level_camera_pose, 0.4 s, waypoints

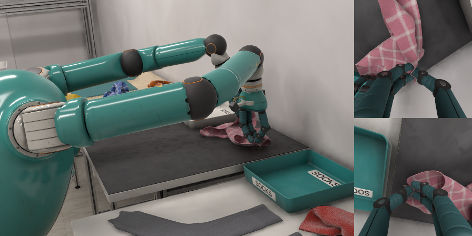R 191 454 1195, 5 100 5, -62 -1 78, 0, tips 0 -9 145, 12 4 147, -12 4 147. L 188 423 1339, 37 92 -11, 49 -9 87, 0, tips 0 7 146, 12 -7 147, -12 -4 146. Base. Camera 498, -2 30 95, 100 8 0
R548614549505600505438499578000t500500500i500500500m500500500 L547606585537592489549491587000t500500500i500500500m500500500 B500500500

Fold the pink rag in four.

R547607549509599508434500575000t500516492i500487494m500487494 L541599587536593489550491586000t500483492i500514493m500512494
